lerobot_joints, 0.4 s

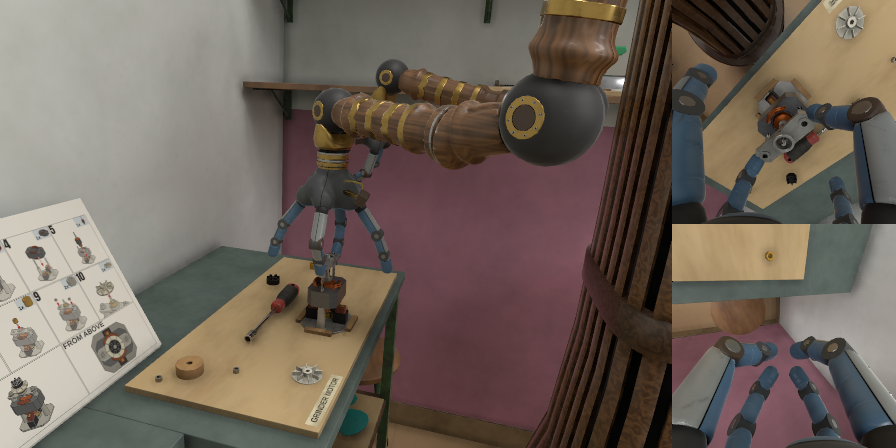R joints -16 -14 31 115 3 -78 32, 524 -427 247, 39 -16 -91, 63 -67 39, 30, tips 0 -25 179, 24 0 179, 0 24 179, -24 0 179. L joints -18 1 -19 92 0 -93 -52, 455 -39 149, 0 1 -100, -2 100 1, 86, tips 0 52 178, 116 0 177, 0 -53 179, -116 0 177. Torso joints 777. Base. Camera 199 815 471, 26 -93 -27, -96 -29 4
{"right_j1.pos": -15.7, "right_j2.pos": -14.4, "right_j3.pos": 31.0, "right_j4.pos": 115.4, "right_j5.pos": 3.2, "right_j6.pos": -78.1, "right_j7.pos": 31.6, "right_grip.pos": 15, "right_thumb_x.pos": 0.0, "right_thumb_y.pos": -24.7, "right_thumb_z.pos": 178.7, "right_index_x.pos": 24.3, "right_index_y.pos": 0.0, "right_index_z.pos": 178.8, "right_middle_x.pos": -0.3, "right_middle_y.pos": 24.5, "right_middle_z.pos": 178.7, "right_ring_x.pos": -24.3, "right_ring_y.pos": -0.1, "right_ring_z.pos": 178.8, "left_j1.pos": -18.5, "left_j2.pos": 1.2, "left_j3.pos": -18.9, "left_j4.pos": 92.4, "left_j5.pos": -0.1, "left_j6.pos": -93.4, "left_j7.pos": -51.7, "left_grip.pos": 44, "left_thumb_x.pos": 0.0, "left_thumb_y.pos": 52.4, "left_thumb_z.pos": 178.4, "left_index_x.pos": 115.7, "left_index_y.pos": 0.2, "left_index_z.pos": 176.9, "left_middle_x.pos": 0.3, "left_middle_y.pos": -53.4, "left_middle_z.pos": 178.7, "left_ring_x.pos": -115.6, "left_ring_y.pos": 0.1, "left_ring_z.pos": 176.8, "t1.pos": 777.2, "forward.pos": 0.0, "left.pos": 0.0, "turn_left.pos": 0.0}

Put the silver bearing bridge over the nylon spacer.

{"right_j1.pos": -15.7, "right_j2.pos": -14.4, "right_j3.pos": 31.0, "right_j4.pos": 115.4, "right_j5.pos": 3.2, "right_j6.pos": -78.1, "right_j7.pos": 31.7, "right_grip.pos": 15, "right_thumb_x.pos": 0.0, "right_thumb_y.pos": -24.6, "right_thumb_z.pos": 178.7, "right_index_x.pos": 24.6, "right_index_y.pos": 0.0, "right_index_z.pos": 178.5, "right_middle_x.pos": -0.3, "right_middle_y.pos": 25.0, "right_middle_z.pos": 178.4, "right_ring_x.pos": -24.6, "right_ring_y.pos": -0.1, "right_ring_z.pos": 178.5, "left_j1.pos": -18.4, "left_j2.pos": 1.1, "left_j3.pos": -18.9, "left_j4.pos": 92.3, "left_j5.pos": -0.2, "left_j6.pos": -93.2, "left_j7.pos": -51.9, "left_grip.pos": 37, "left_thumb_x.pos": 0.0, "left_thumb_y.pos": 40.0, "left_thumb_z.pos": 174.6, "left_index_x.pos": 115.8, "left_index_y.pos": 0.2, "left_index_z.pos": 176.8, "left_middle_x.pos": 0.2, "left_middle_y.pos": -34.1, "left_middle_z.pos": 173.6, "left_ring_x.pos": -115.1, "left_ring_y.pos": 0.1, "left_ring_z.pos": 176.6, "t1.pos": 777.2, "forward.pos": -0.1, "left.pos": 0.0, "turn_left.pos": 0.0}
